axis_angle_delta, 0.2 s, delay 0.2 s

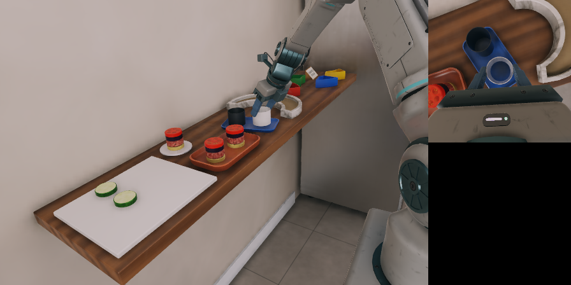R 555 -453 60, 50 -16 -85, -31 -95 -1, 59. Camera 115 419 414, 54 -73 -43, -83 -56 -10

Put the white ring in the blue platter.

position: 0.0 0.1 -0.7; gripper: 7.1
